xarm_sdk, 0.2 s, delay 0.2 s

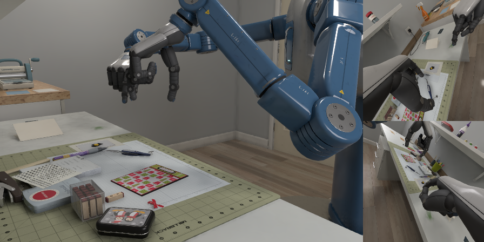R 784 176 104, 2 15 -99, 5 99 15, 0, tips 47 110 134, 41 156 172, 7 57 91, -14 53 84, -31 53 77. L 611 475 167, 3 -1 -100, -100 -6 -3, 57, tips 22 -12 177, 21 -120 178, 9 -62 105, -14 -57 93, -30 -55 84. Camera 383 1313 284, 17 -96 -22, -99 -17 -1
right.set_servo_cartesian([784.3, 176.3, 103.8, 171.5, 0.5, 177.1])
right.set_gripper_position(0)
right.move_thumb(46.6, 110.5, 134.4)
right.move_index(40.9, 155.6, 172.1)
right.move_middle(7.4, 57.1, 90.6)
right.move_ring(-14.2, 53.5, 83.5)
right.move_little(-31.2, 53.0, 77.4)
left.set_servo_cartesian([610.6, 474.6, 167.5, -178.5, -0.5, -86.6])
left.set_gripper_position(358)
left.move_thumb(21.6, -12.4, 176.5)
left.move_index(21.0, -120.3, 178.3)
left.move_middle(9.1, -61.8, 105.2)
left.move_ring(-13.6, -56.7, 93.2)
left.move_little(-30.0, -55.5, 84.3)

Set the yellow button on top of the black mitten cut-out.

finish()
